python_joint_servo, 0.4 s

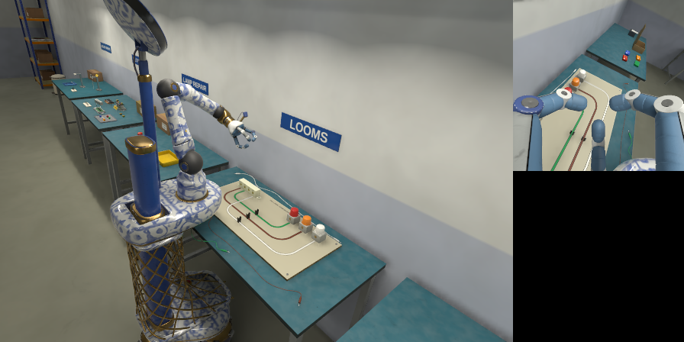R joints 63 -24 83 130 -44 69 -142, 367 -56 427, 19 -89 -42, -98 -13 -16, 32, tips 0 -24 132, 20 12 133, -21 12 133. Torso joints 592. Base. Camera -559 -1175 1022, 58 67 -46, 77 -63 6
arm.servo_j([1.103, -0.418, 1.455, 2.261, -0.774, 1.211, -2.478])
arm.gripper.move(0.032)
arm.move_thumb(0.000, -0.024, 0.132)
arm.move_index(0.020, 0.012, 0.133)
arm.move_middle(-0.021, 0.012, 0.133)
torso.move(0.592)
base.move(0.000, 0.000, 0.000)

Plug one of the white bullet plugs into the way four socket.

arm.servo_j([0.901, -0.306, 1.236, 2.231, -0.546, 1.165, -2.332])
arm.move_index(0.021, 0.012, 0.133)
arm.move_middle(-0.021, 0.012, 0.132)
torso.move(0.591)
